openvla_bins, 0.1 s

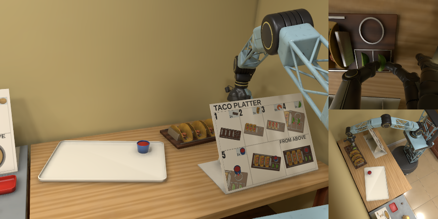R 346 60 1383, -3 93 36, 91 -12 40, 11, tips 0 -20 176, 30 95 176, 0 14 177, -30 94 176. Camera 1461, 4 -93 -37

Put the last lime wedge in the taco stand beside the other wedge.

128 129 129 128 128 128 0 128 125 129 128 128 128 128 131 129 128 128 128
